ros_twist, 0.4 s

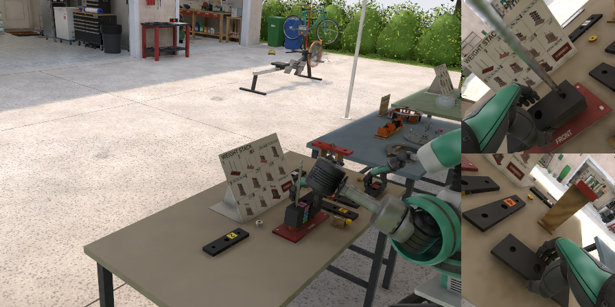R 628 -412 29, -1 3 -100, 93 37 0, 50, tips 16 14 124, 21 79 125, 4 78 125, -12 77 122, -28 75 109. L 603 93 112, -2 -2 -100, -98 -17 2, 73, tips 15 -3 125, 21 -91 126, 4 -90 126, -13 -90 122, -27 -92 108. Base. Camera -435 1266 907, 74 -56 -37, -58 -81 5

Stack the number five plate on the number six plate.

right_twist: {linear: {x: -0.002, y: 0.001, z: 0.007}, angular: {x: 0.00, y: 0.00, z: 0.00}}
right_gripper: {position: 0.035}
right_thumb: {thumb_x: -0.002, thumb_y: 0.000, thumb_z: 0.001}
right_index: {index_x: 0.000, index_y: 0.000, index_z: 0.000}
right_middle: {middle_x: 0.000, middle_y: 0.000, middle_z: 0.000}
right_ring: {ring_x: 0.002, ring_y: -0.003, ring_z: 0.000}
right_little: {little_x: 0.000, little_y: 0.000, little_z: 0.000}
left_twist: {linear: {x: 0.000, y: 0.000, z: 0.000}, angular: {x: 0.00, y: 0.00, z: 0.00}}
left_gripper: {position: 0.072}
left_thumb: {thumb_x: 0.000, thumb_y: 0.000, thumb_z: 0.000}
left_index: {index_x: 0.000, index_y: 0.000, index_z: 0.000}
left_middle: {middle_x: 0.000, middle_y: 0.000, middle_z: 0.000}
left_ring: {ring_x: 0.000, ring_y: 0.000, ring_z: 0.000}
left_little: {little_x: 0.000, little_y: 0.000, little_z: 0.000}
cmd_vel: {linear: {x: 0.000, y: 0.000}, angular: {z: 0.000}}
